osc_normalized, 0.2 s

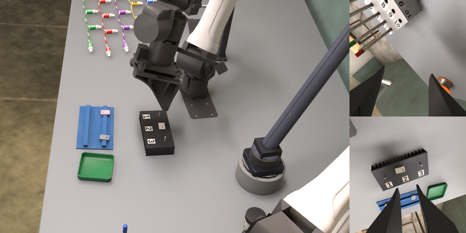R 177 -164 94, 28 21 -94, 8 97 24, 29. L 307 332 118, 68 -18 -71, -27 84 -48, 75. Camera 457 688 855, -25 -70 -67, -96 25 11

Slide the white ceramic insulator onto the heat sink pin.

[-0.016, -0.016, 0.094, 0.146, -0.002, 0.015, 0.22, 0.000, 0.000, 0.000, 0.000, 0.000, 0.000, -1.00]
